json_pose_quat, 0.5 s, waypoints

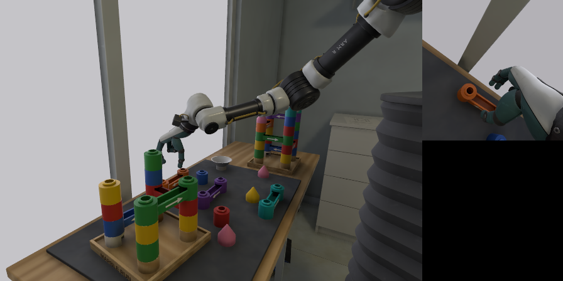R 386 -634 109, 0 0 -100, 54 -84 0, 56, tips 15 11 124, 24 83 125, 6 83 125, -10 40 66, -22 39 59. Base. Camera 684 106 410, -51 -82 -27, -85 52 2
{"arm": {"position": [0.386, -0.634, 0.109], "rotation": [0.002, -0.960, -0.280, 0.000], "gripper": 0.056, "thumb": [0.015, 0.011, 0.124], "index": [0.024, 0.083, 0.125], "middle": [0.006, 0.083, 0.125], "ring": [-0.010, 0.040, 0.066], "little": [-0.022, 0.039, 0.059]}, "base": [0.000, 0.000, 0.000]}

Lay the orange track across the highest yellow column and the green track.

{"arm": {"position": [0.372, -0.650, 0.090], "rotation": [0.003, -0.968, -0.252, -0.002]}}
